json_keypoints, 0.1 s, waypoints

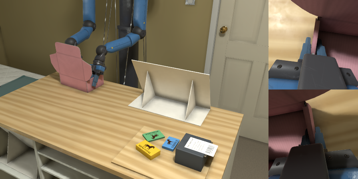R 476 -122 38, 26 -2 -96, -5 -100 0, 13. L 503 114 41, 57 5 -82, -6 -99 -10, 16. Base. Camera 1669 1102 737, -78 -45 -44, -51 86 0
{"right": {"points": [444.2, -119.5, 153.3, 476.7, -105.0, 37.4, 475.0, -138.1, 37.6]}, "left": {"points": [435.3, 108.5, 139.4, 502.3, 96.4, 39.0, 504.5, 132.0, 42.5]}, "base": [0.0, 0.0, 0.000]}

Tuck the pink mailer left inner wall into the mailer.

{"right": {"points": [445.4, -119.9, 152.5, 476.8, -111.2, 36.6, 476.2, -131.2, 36.6]}, "left": {"points": [436.3, 106.9, 125.4, 502.8, 98.3, 24.5, 504.7, 131.5, 28.5]}, "base": [0.3, -0.2, 0.000]}
